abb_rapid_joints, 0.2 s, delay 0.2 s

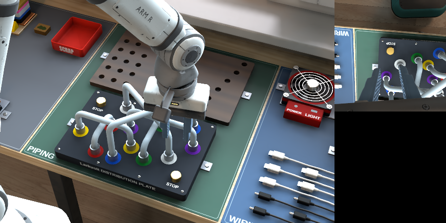R joints 38 17 128 0 35 138, 369 -244 167, 0 0 -100, -6 100 0, 30. Torso joints 495. Camera -251 -409 939, 64 19 -74, 27 -96 -1
MoveAbsJ [38.3,17.0,128.5,0.2,34.6,138.2], vmax, fine, tool0;
g_MoveTo 29.9;
Set_torso [495.4];

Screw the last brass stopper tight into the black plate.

Stop;
